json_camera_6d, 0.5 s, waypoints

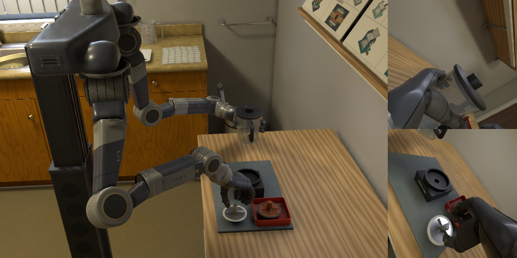R 128 228 1283, 3 87 50, 84 -29 45, 35, tips 15 22 124, 21 71 125, 4 73 125, -13 73 121, -27 74 109. L 207 -16 1519, 6 50 -87, -100 6 -4, 91, tips 14 8 124, 21 -102 125, 4 -93 127, -12 -94 121, -29 -105 102. Base. Camera 929, -4 -87 -50
{"right": {"position": [0.128, 0.228, 1.283], "rotation": [-0.538, -0.404, 0.740, 0.842, -0.293, 0.452], "gripper": 0.035, "thumb": [0.015, 0.022, 0.124], "index": [0.021, 0.071, 0.125], "middle": [0.004, 0.073, 0.125], "ring": [-0.013, 0.073, 0.121], "little": [-0.027, 0.074, 0.109]}, "left": {"position": [0.207, -0.016, 1.519], "rotation": [-0.035, -0.866, -0.498, -0.998, 0.060, -0.036], "gripper": 0.091, "thumb": [0.014, 0.008, 0.124], "index": [0.021, -0.102, 0.125], "middle": [0.004, -0.093, 0.127], "ring": [-0.012, -0.094, 0.121], "little": [-0.029, -0.105, 0.102]}, "base": [0.000, 0.000, 0.000]}

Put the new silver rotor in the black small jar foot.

{"right": {"position": [0.132, 0.247, 1.295], "rotation": [-0.538, -0.407, 0.738, 0.842, -0.298, 0.449], "gripper": 0.022, "thumb": [0.015, 0.029, 0.124], "index": [0.021, 0.063, 0.125], "middle": [0.004, 0.065, 0.125], "ring": [-0.013, 0.063, 0.121], "little": [-0.027, 0.065, 0.109]}, "left": {"position": [0.207, -0.016, 1.520], "rotation": [-0.034, -0.866, -0.498, -0.998, 0.060, -0.036], "gripper": 0.076, "thumb": [0.015, -0.006, 0.127], "index": [0.021, -0.094, 0.127], "middle": [0.004, -0.083, 0.126], "ring": [-0.013, -0.094, 0.121], "little": [-0.028, -0.106, 0.102]}, "base": [0.000, -0.001, 0.000]}
